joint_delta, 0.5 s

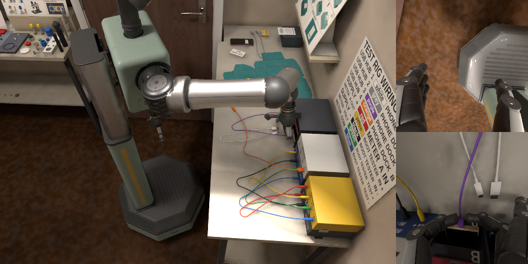R joints 100 31 -126 85 -67 1 74, 597 -298 849, 8 -21 -98, 37 91 -16, 10, tips 0 -15 128, 23 97 134, 0 13 130, -23 97 134. L joints 29 41 -128 90 -3 -41 -151, 98 255 470, 0 0 -100, 0 -100 0, 126, tips 0 76 145, 23 -74 147, 0 -74 147, -23 -74 147. Torso joints 731. Base. Camera -43 -900 1891, 21 58 -79, 93 -36 -2

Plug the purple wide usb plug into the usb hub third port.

R536509508570477502550503t500498501i500505496m500502500r500505496 L499499500499501501500500 B500500500
